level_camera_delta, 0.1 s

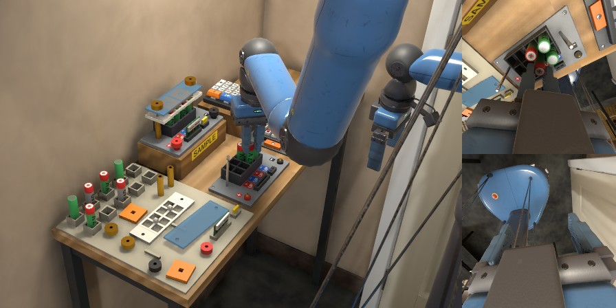R 363 777 1067, 0 100 0, 58 0 82, 94. L 71 789 1098, -1 100 0, 97 1 24, 17. Base. Camera 876, 2 60 80, 100 -3 0

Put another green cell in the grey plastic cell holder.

R500500500 L500511500500500500496
